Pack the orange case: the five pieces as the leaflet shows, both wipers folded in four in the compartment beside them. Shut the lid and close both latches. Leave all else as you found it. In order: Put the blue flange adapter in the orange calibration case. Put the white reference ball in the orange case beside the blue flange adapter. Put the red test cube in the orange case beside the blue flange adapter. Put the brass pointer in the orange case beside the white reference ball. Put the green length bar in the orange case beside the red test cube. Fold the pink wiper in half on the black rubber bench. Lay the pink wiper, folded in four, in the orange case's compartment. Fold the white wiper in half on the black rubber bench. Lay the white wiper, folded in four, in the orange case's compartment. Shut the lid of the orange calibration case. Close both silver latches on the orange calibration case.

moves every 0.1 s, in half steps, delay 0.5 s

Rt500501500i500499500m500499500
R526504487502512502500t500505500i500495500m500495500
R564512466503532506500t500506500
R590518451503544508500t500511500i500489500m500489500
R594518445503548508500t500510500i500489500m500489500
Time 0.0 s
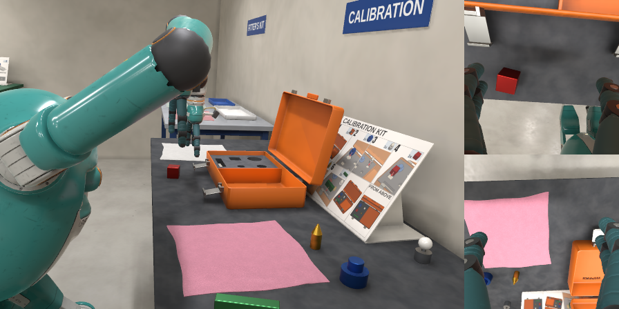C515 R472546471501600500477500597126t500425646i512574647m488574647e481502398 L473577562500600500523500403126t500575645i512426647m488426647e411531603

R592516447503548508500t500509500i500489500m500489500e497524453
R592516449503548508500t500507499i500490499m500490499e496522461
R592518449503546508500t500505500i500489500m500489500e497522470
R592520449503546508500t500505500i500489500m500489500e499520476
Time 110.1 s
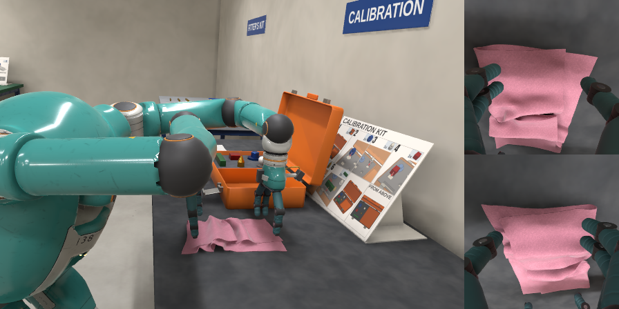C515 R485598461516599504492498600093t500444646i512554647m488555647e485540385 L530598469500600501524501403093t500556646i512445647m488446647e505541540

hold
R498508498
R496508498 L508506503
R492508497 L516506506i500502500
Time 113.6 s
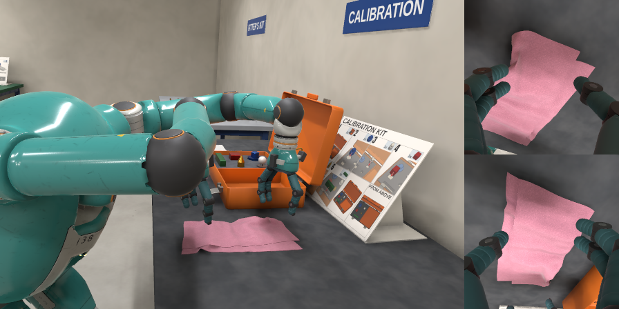C515 R489587456510599510443498582076t500453646i512546647m488546647e482537376 L535587476500600500567500426076t500548646i512454646m488454647e502536544

R539498494494452499500t500501500i500499500m500499500 L463496504500458500500t500490498i500509499m500510499
R541498496494452499500t500498500i500501500m500501500 L462496502500458500500t500505500i500497500m500498500e488488517
R543498496494454499500t500501500 L460498502500458500500t500502500i500499500m500501500e489484513
R543498496494454499500t500506500i500496500m500496500 L459498504500458502500i500498501
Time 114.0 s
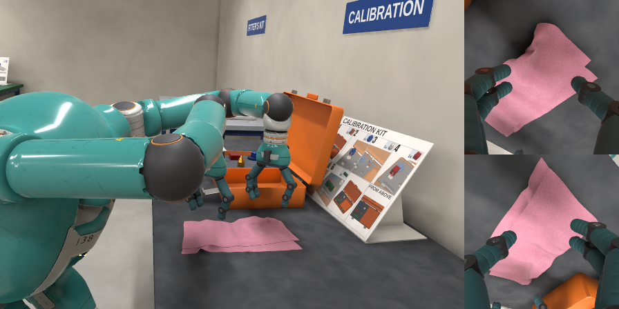C515 R495585454504599509417498556064t500460646i512541647m488541647e482538376 L528585478500600500587500451068t500543646i512458647m488457647e500534548

R543498496494452497500t500503500i500497500m500497500 L460498502500458502500t500500501
R541498496494452497500t500507500i500494500m500494500 L460498502500458500500t500494500i500505500m500504500
R537498496496456498500t500516497i500487498m500487498 L464498502500460500500t500498500i500502500m500501500
R522500498498472498500t500499500i500499500m500499500 L478498502500474500500t500493499i500506499m500506499
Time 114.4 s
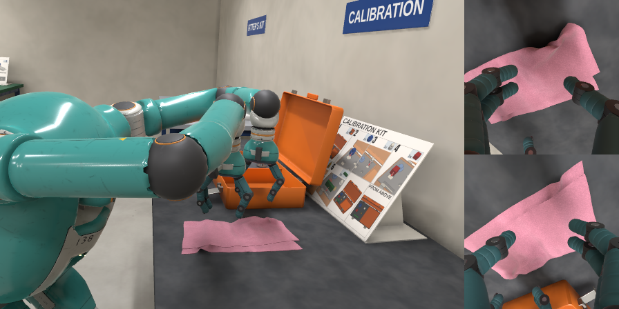C515 R504584453500600505403499523062t500460645i512539647m488539647e483539380 L520584479500600500598500481055t500536645i512464646m488464646e497532552

R508500501 Lt500501500i500499500m500499500
Li500499500m500499500
L500500500
R500506500t500499500 L498506500500500502500i500499500
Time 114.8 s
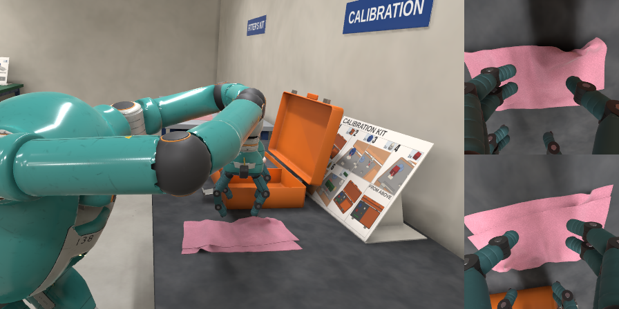C515 R513584452500600501401500488052t500466645i512535646m488535647e484539384 L511584480501600499599500513054t500535645i512464647m488465646e495530554

R498538498502506502500e501516492 L496538502500498502500t500501500
R496570498506512505500e500534482 L495572506500494502500
R494580497508512505500 L495582506500494502500
R496572498506508503500 L496572504500494502500
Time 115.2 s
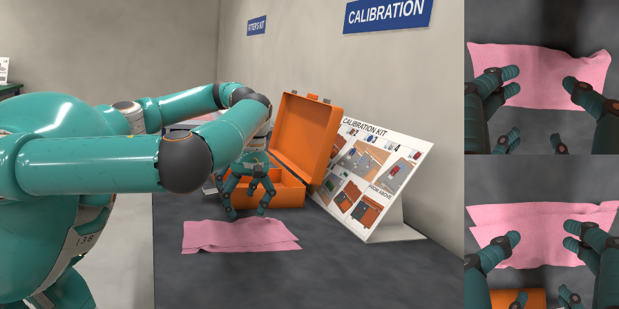C515 R515584452500600501402500480053t500464645i512534646m488534646e484539385 L509584480501600500598500520052t500535645i512465647m488465646e495530554

R498560498 L496558502
R498544500500502500500 L498542502
R498522502 L500524500
hold
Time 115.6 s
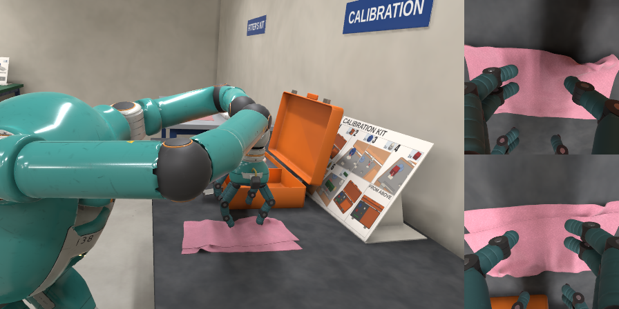C515 R515592451499600502401499484054t500464645i512535646m488535647e484543383 L508592481499600499597501522054t500536645i512465647m488465646e496533555

R500510500 L500506500
hold
Rt500500501
Ri500501501 Lt500501501
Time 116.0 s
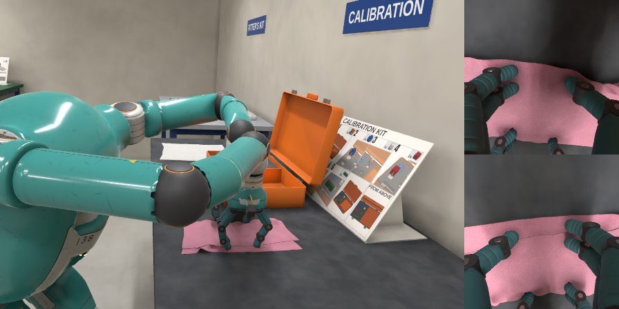C515 R514605451498600505401499488054t500464645i512535646m488535647e484550381 L508605481498600499597502525054t500536645i512465647m488465646e496539555

R500508502t500504501i500496501m500496501 L500508500t500497501i500504501m500504501
Rt500512500i500488500m500488500 Lt500489500i500512500m500512500
Lt500488500
Rt500499500i500487500m500487500 Lt500500499i500512500m500512500
Rt500507498i500494499m500495499 Lt500499500m500507500
Rt500521493i500484496m500487496 Lt500485497i500509498m500508498
Rt500534486i500475491m500480491 Lt500471491i500518494m500516494
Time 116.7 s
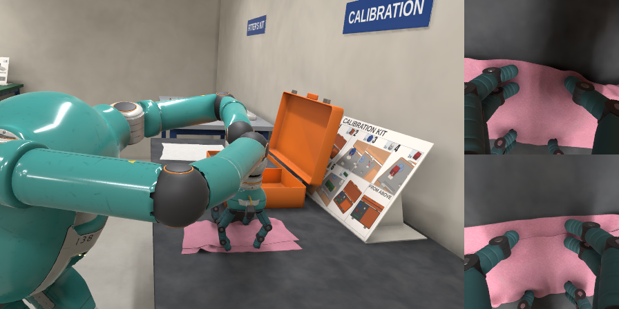C515 R514605451499600505401499488050t500466646i512534647m488532647e484550381 L508605481499600499597501525051t500535646i512466647m488467647e496539555

Rt500532485i500472490m500477490 L502510502t500462484i500525490m500523490
Rt500521490i500476492m500482493 Lt500469485i500523491m500521491
Rt500511496i500487496m500487496 Lt500482492i500517494m500516494
Rt500508498i500491498m500489497 Lt500487496i500514496m500512497
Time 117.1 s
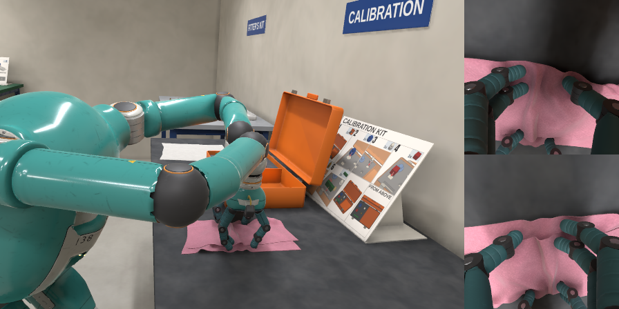C515 R514605451498600504401498488038t500471645i512529647m488522647e484550381 L507605481499600499597501525040t500533645i512474647m488477647e497539555

Rt500505500i500494499m500491498 Lt500490497i500512497m500510497
Rt500501502i500497501m500495500 Lt500492498i500510498m500509498
Rt500497504i500500502m500498501 Lt500491497i500511497m500510497
R500498498t500495504i500502502m500499501 Lt500482490i500518492m500517492
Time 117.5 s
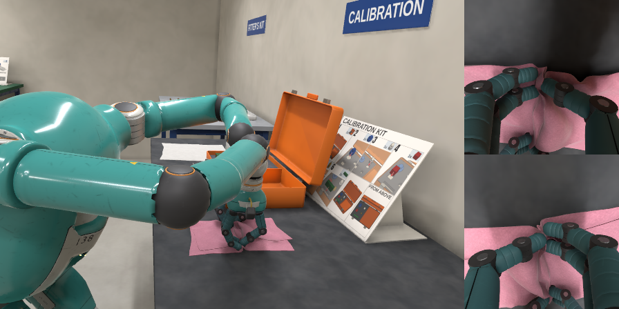C515 R514606451498600505401498488000t500496637i512509641m488509641e484551381 L508606481499600499597502525001t500507638i512488642m488491641e497539555

R500494498t500495503m500500501 Lt500479489i500520491m500519491
R502492498t500494503i500504501m500502501 Lt500479488
R502490500t500492502i500505501m500506501 Lm500520490
R500492500t500483503i500514502m500516502 Lt500479488i500521490
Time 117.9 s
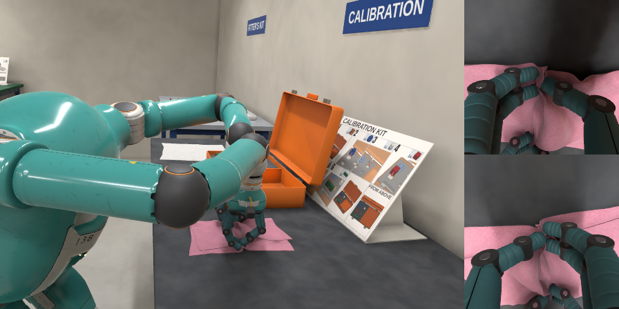C515 R514605452498600505401499488000t500495640i512509644m488509644e484551381 L508605481499600499597502525001t500508641i512489644m488491644e497539555

Rt500484502i500513501m500515501
hold
R500500502t500495500
hold
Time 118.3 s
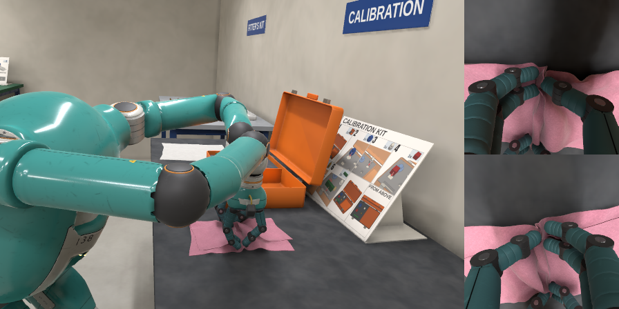C515 R514604451498600505401499488006t500489644i512513645m488511645e484550381 L508605481498600499597502525000t500507641i512489644m488491644e497539555

hold
hold
R500506500
R500512500
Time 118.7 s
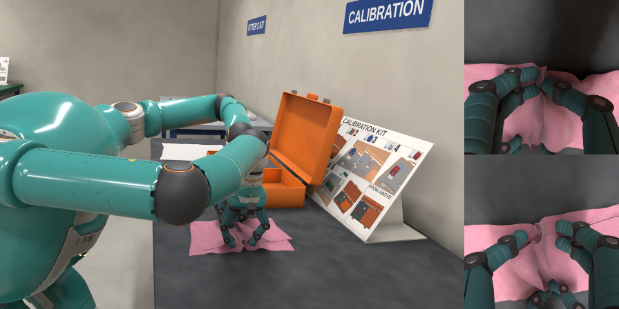C515 R514603451498600505401499488034t500473646i512525646m488525646e484550381 L508605481498600499597502525000t500507641i512489644m488491644e497539555

R500514500
R502510500
hold
hold
Rt500503500i500496500m500496500
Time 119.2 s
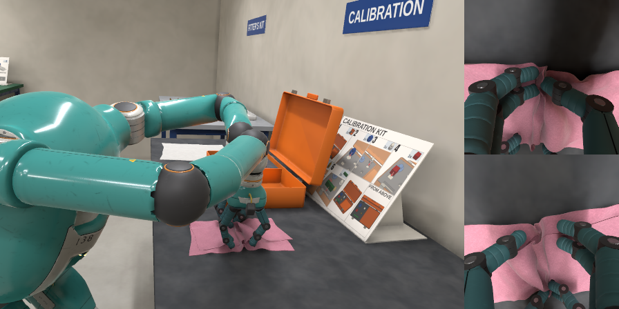C515 R514604451498600505401498488035t500473645i512526646m488525646e484550381 L508605481498600499597502525000t500507641i512489644m488491644e497539555

Rt500504500m500495500
hold
Rt500505500i500495500m500495500
R500508500m500495500
Rt500500499i500499500m500495500
Rt500499500m500495500
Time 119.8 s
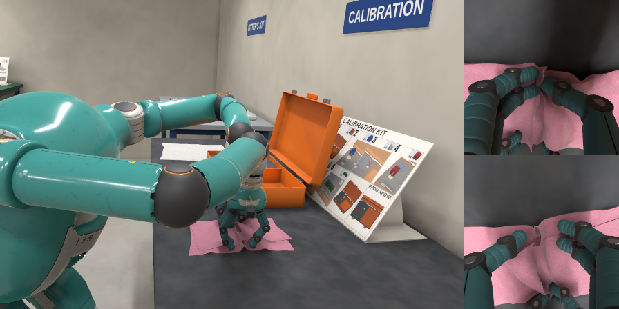C515 R514605451498600505401499488033t500474645i512526646m488523646e484551381 L508605481498600499597502525000t500507641i512489644m488491644e497539555

Rm500495500
Rm500495500
Rm500495500
Rm500495500
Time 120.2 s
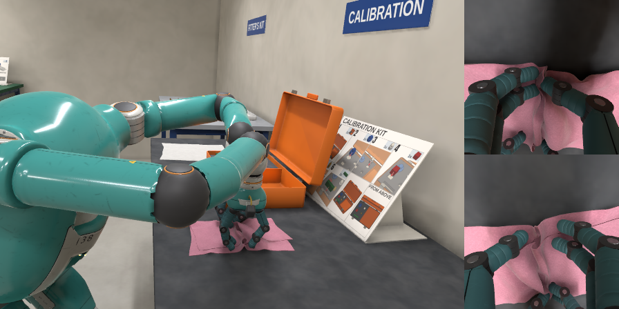C515 R514604451498600505401499488029t500475646i512526647m488518647e484551381 L508605481498600499597502525000t500507641i512489644m488491644e497539555

Rm500494500
Rm500494500
Rm500494500
Rm500496499
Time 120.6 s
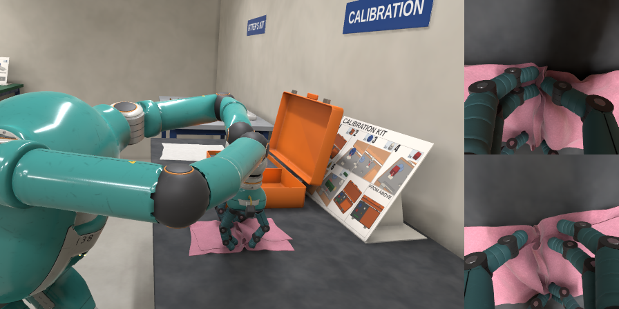C515 R514605451498600505401499488028t500475645i512525646m488514647e484551381 L508605481498600499597502525000t500507641i512489644m488491644e497539555

Rt500513496i500491498m500489495
Rt500525490i500481494m500480490
Rt500534484i500473490m500476486
Ri500475491m500481489
Rt500521488i500485494m500480489
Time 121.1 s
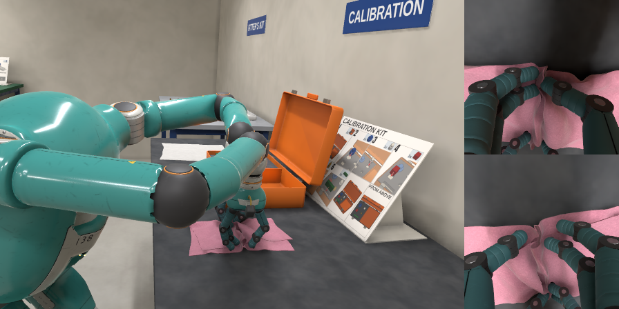C515 R514604451498600505401499488026t500474646i512525647m488510648e484551381 L508605481499600499597502525000t500507641i512489644m488491644e497539555

Rt500521488i500490496m500478489
hold
Rt500522488
R502498500i500491496m500477488 L500502502
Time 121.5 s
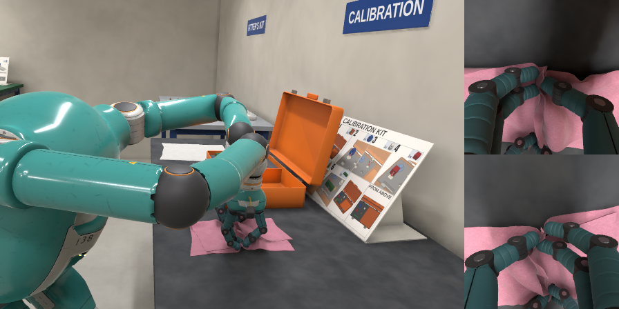C515 R514605451498600505401498488000t500489641i512508641m488501643e484551381 L508605481498600499597502525000t500507641i512489644m488491644e497539555

R502480500 L500482502
R502458498t500523487 L500458502
R500446498500500498500i500490496m500476486 L500444500500500498500e494470499
R498446500t500523487 L500442500e494468495
R500446500i500489495m500475485 L500442500
R500450500500500498500t500524486e498464502 L500446500
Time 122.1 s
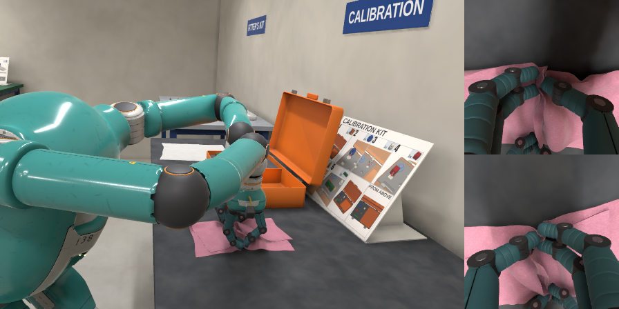C515 R514605451498600505401498488000t500490641i512504641m488501645e484551381 L508605481498600499597502525000t500507641i512489644m488491644e497539555

R500468500m500475485e498476500 L500468500
R500490500e500494500 L500490500
Re500500500 L500500500
Ri500489494 L500500500502500498500
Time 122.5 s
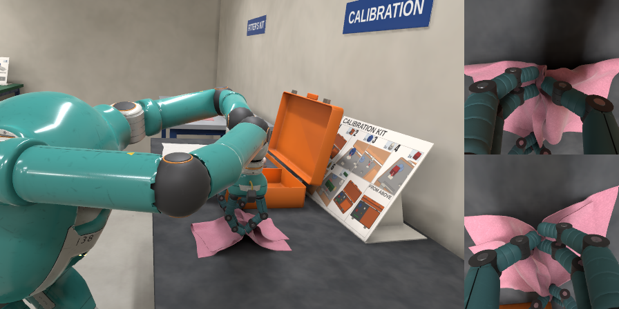C515 R514593451499600505401499488000t500491642i512503641m488501646e484544382 L508593481499600500597501525000t500507641i512489645m488491644e495532556

hold
L500502500500500500500
hold
hold
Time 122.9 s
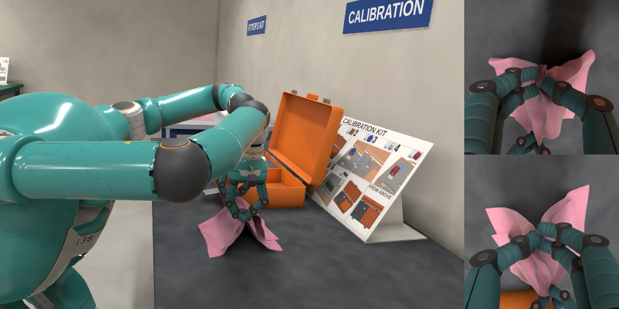C515 R514588451500600505401500488000t500491642i512503642m488501646e484541381 L508588481499600499597501525000t500507641i512489645m488491644e495531555

hold
hold
hold
R502464500500498498500 L500464498500502498500
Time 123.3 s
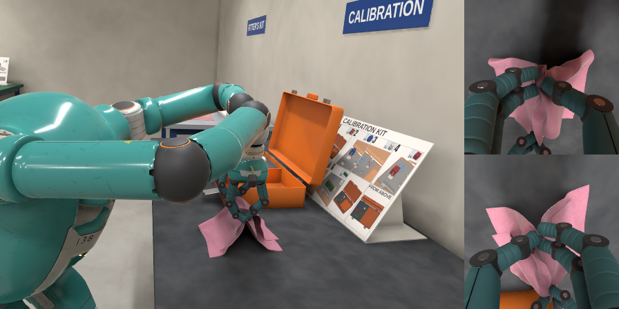C515 R514588451500600505401500488000t500491642i512503641m488501646e484541381 L508587481500600500597500525000t500507641i512489645m488491644e495531555

R502428498498496498500 L502428498500502496500
R502412498496496496500 L502412498500502496500
R502416500496494496500 L502416496500504496500
R504416498498494496500e489444511 L504416496502504496500
R504418496498496496500e483430510 L504416496502504496500
R507418493497498494500e481432512 L511418493500506496500
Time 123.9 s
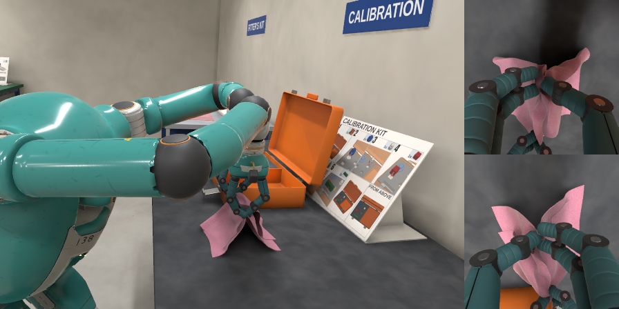C515 R514580451501600505401501487000t500491642i512503641m488501646e484537382 L508580481501600500597499524000t500507641i512489645m488491644e494528555

R513422489497500494500e479440510 L519424488501508494500i500521490e499464476
R526438481499508492500e479448504 L538438480501514492500e502460466
R537454470501516490500e484464496 L555454472501520492500e506468460
R544472462501522490500 L568474467501524492500t500478487e509474457
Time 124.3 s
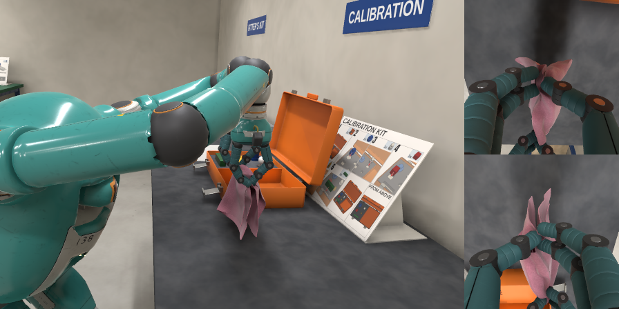C515 R515564451504600503402504483000t500491642i512503641m488501646e482528385 L509563480504600501597496522000t500507641i512489645m488491644e494523553

R544486464501524492500 L568488467501524492500e508480459
R526494479499516494500 L542494478501514494500e507492475
R509498493 L513498493500504496500
R500498500
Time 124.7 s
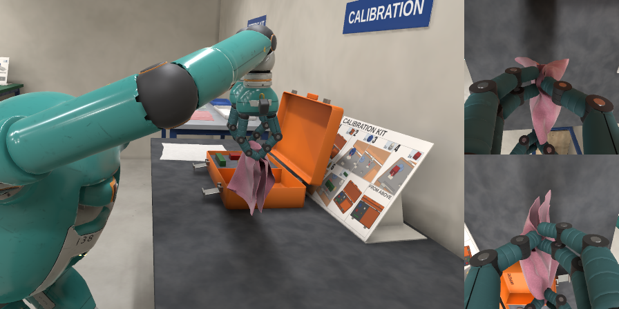C515 R520547446510599501401510488000t500491642i512503641m488501646e477513386 L517547476509600501599491511000t500508641i512489645m488491644e494514545

hold
hold
hold
hold
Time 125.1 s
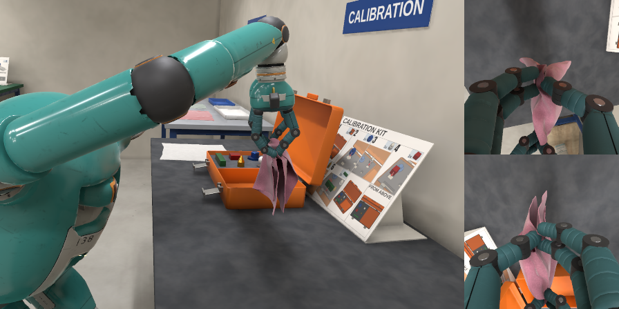C515 R526545441514599500401514500000t500491642i512503641m488501646e476512385 L526545471513599500599487500000t500508641i512489645m488491644e496511539

B499502501
B498506503
B496512506
B494517509
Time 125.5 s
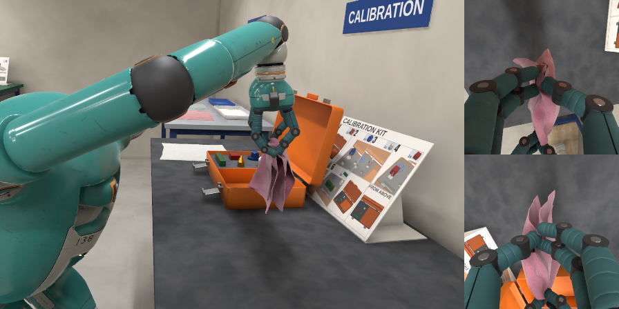C515 R526545441514599500401514500000t500491642i512503641m488501646e476512385 L526545471514599500599486500000t500508641i512489645m488491644e496511539

B492521511
L500500502 B491525513
B490529514
B489532516
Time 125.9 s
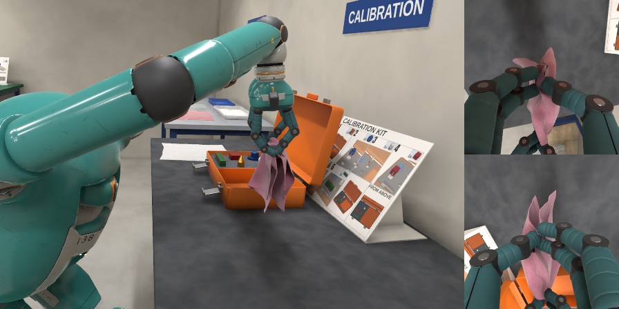C515 R526545443514599500401514499000t500491642i512503641m488501646e477512386 L526545473514599500599486501000t500508641i512489645m488491644e495511540

B488534517
B487535518
B487535518
B487536518
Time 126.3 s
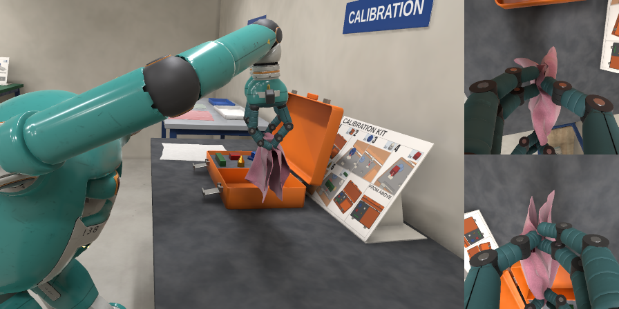C515 R525545461514599500401514495000t500491642i512503641m488501646e478512403 L523545491514599501599486505000t500508641i512489645m488491644e490511558

B487536518
B487534518
B488531517
B490528515
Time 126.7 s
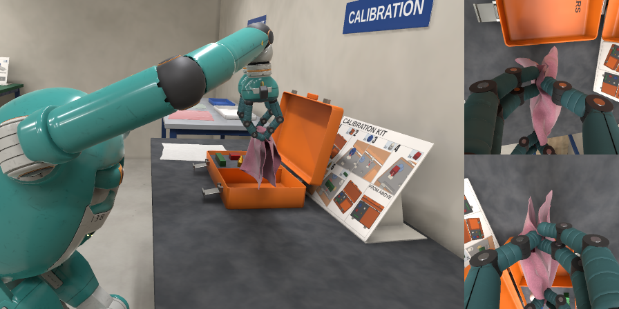C515 R522545485514599501402514490000t500491642i512503641m488501646e478512424 L519545515514599501599486510000t500508641i512489645m488491644e482511579

B491525512
B493521510
B494517509
B496512506
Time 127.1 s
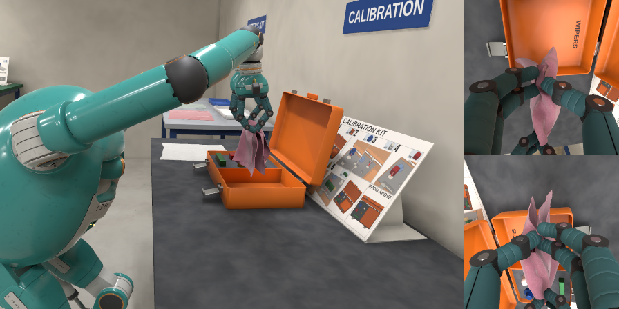C515 R519545505514599502402514485000t500491642i512503641m488501646e478512440 L514545535513599502598486515000t500508641i512489645m488491644e475511595

R500500496502500502500 B498507503
hold
hold
hold
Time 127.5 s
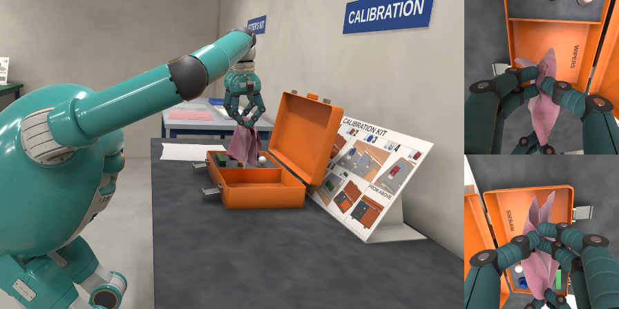C515 R515545522514599502403514481000t500491642i512503641m488501646e477512457 L509545552513599502597486519000t500508641i512489645m488491644e466511612

hold
R500500502
hold
hold
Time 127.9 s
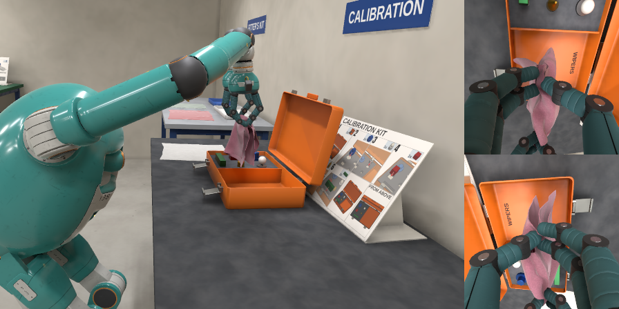C515 R515545524513599503403514481000t500491642i512503641m488501646e477512459 L509545554513599503597486519000t500508641i512489645m488491644e465511614

hold
hold
hold
hold
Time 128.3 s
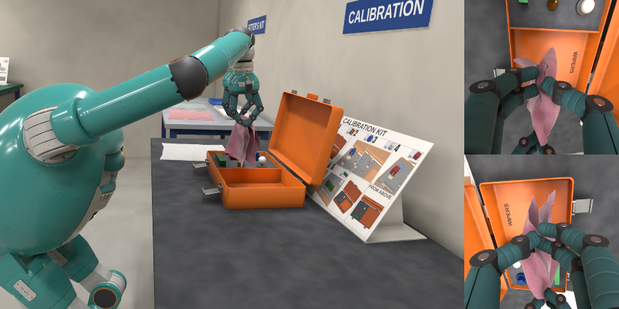C515 R515545524513599503403514481000t500491642i512503641m488501646e477512459 L509545554513599503597486520000t500508641i512489645m488491644e465511614

hold
hold
hold
hold
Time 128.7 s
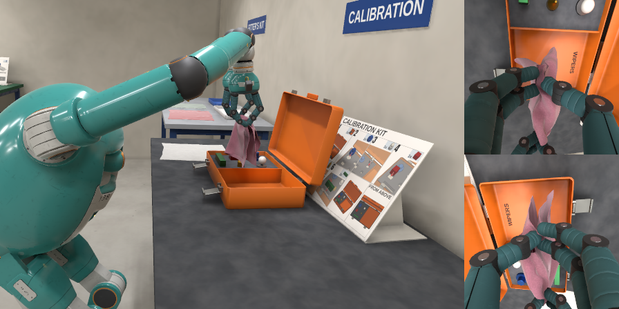C515 R514545524513599503403514481000t500491642i512503641m488501646e477512459 L509545554513599503597486519000t500508641i512489645m488491644e465511614

hold
hold
hold
hold
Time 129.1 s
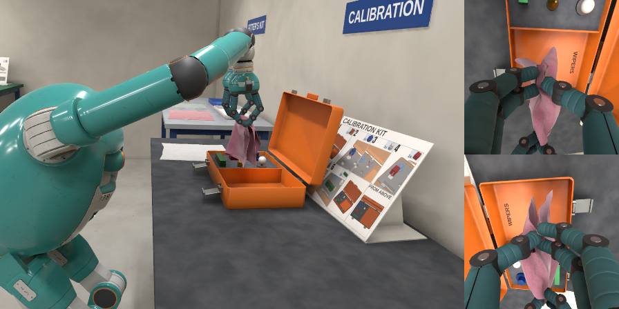C515 R514545524513599503403514481000t500491642i512503641m488501646e477512459 L509545554513599503597486519000t500508641i512489645m488491644e465511614

hold
hold
hold
hold
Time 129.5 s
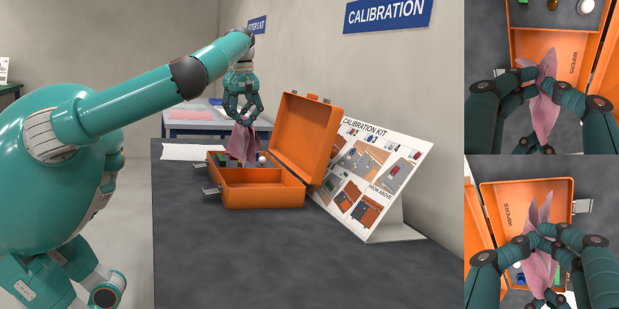C515 R514545524513599503403514481000t500491642i512503641m488501646e477512459 L509545554513599503597486519000t500508641i512489645m488491644e465511614

hold
hold
R501530506499500506500 L501530506499500506500
R503562512497498510500 L503562510497500510500
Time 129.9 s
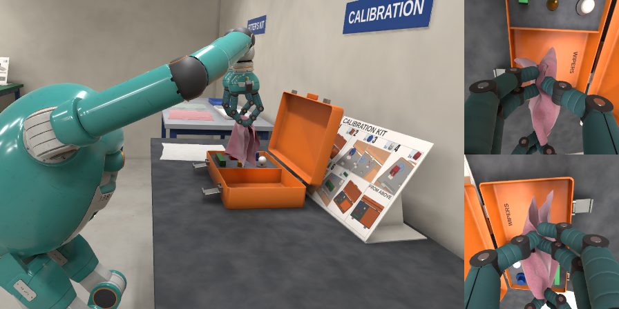C515 R514545524513599503403514481000t500491642i512503641m488501646e477512459 L509545554513599503597486519000t500508641i512489645m488491644e465511614

R501582508497498514500 L503580510497498514500i500522490m500521490
R496582502497500514500 L496580504497500514500
R486574497497500512500e513534493 L486574497499500512500
R478566496499500508500e510528483 L479566494499500506500i500522489m500521489
R478560496e508528477 L480562496t500477486
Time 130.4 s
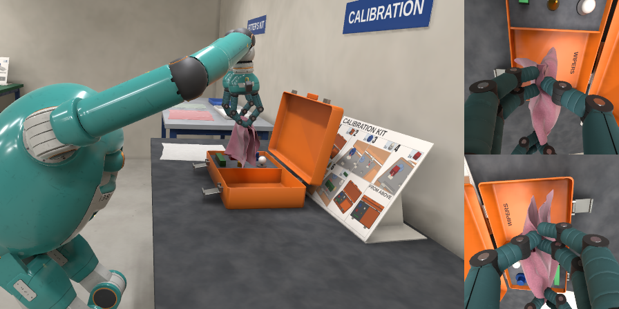C515 R514547525512599503403512481000t500491642i512503641m488501646e477514460 L508547554512599503597488519000t500508641i512489645m488491644e466512615

R488560497500500500500e508528483 L488558499
R522550504501500494500 L519550506500500496500
R553542512501500490500 L553542512501500490500
R567538513503500488500 L567538515503500488500
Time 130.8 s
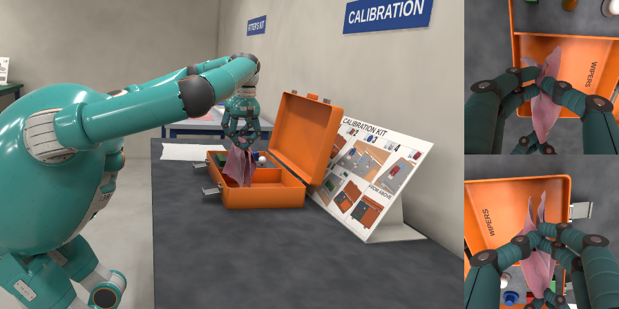C515 R513565526502600500402502480000t500491642i512503641m488501646e481523460 L507565555502600501598498520000t500508642i512489645m488492645e468520618

R567534513503500486500 L567536515503500488500
R563534513503500486500 L563534513503500486500
R561536512501500488500 L559536514503500486500
R557534512501500488500 L555534514501500488500e509512491
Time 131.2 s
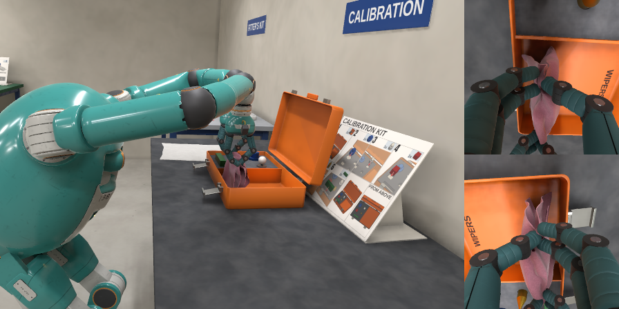C515 R514578526504600501402504480000t500491642i512503641m488501646e483530459 L508578555504600501598496520000t500508642i512489645m488492645e469526619

R551534511503500488500e500518520 L551536511501498490500
R547534509503500490500e500514524 L547534511503498490500
R547534509503500490500 L545536511503500488500
R543538511501500490500 L545536511501500488500
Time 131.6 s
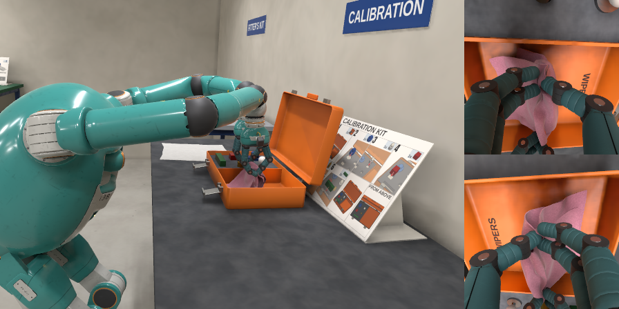C515 R527585528511599503403512480000t500491642i512503641m488501646e483534463 L521585558511599503597488520000t500508642i512490645m488492645e471529618

R541532508501500490500 L541532510501500490500
R526520505501500492500 L525520507
R508506501
hold
